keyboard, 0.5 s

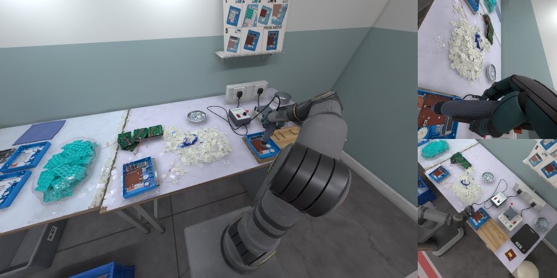R 267 388 465, 16 89 42, -92 -2 39, 31, tips 13 15 105, 21 58 106, 6 58 105. Base. Head -17 45. Camera 573, 0 71 71, 100 0 0

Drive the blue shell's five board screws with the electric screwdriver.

> f3 x15
